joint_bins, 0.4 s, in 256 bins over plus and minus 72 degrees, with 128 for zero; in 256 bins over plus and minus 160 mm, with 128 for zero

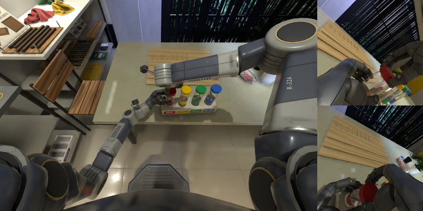R joints 13 100 -112 95 62 -82 118, 512 -60 181, 2 0 -100, 87 -49 2, 42, tips 11 15 124, 25 69 125, 8 74 125, -11 43 56, -22 41 51. L joints 32 11 -53 73 117 -34 -22, 509 -59 124, 3 -100 0, -100 -3 -2, 41, tips 14 -17 124, 21 -73 126, 4 -74 126, -12 -74 122, -27 -70 109. Torso joints 573. Base. Head 0 57. Camera 103 0 670, 54 0 -84, 0 -100 0

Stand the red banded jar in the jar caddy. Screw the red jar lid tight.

128 128 129 128 128 128 128 100 117 95 138 131 143 133 130 146 134 128 128 128 128 128 128 129 128 128 128 127 127 128 98 128 160 138 129 111 133 127 118 131 128 125 129 128 126 128 128 128 128 128 128 128
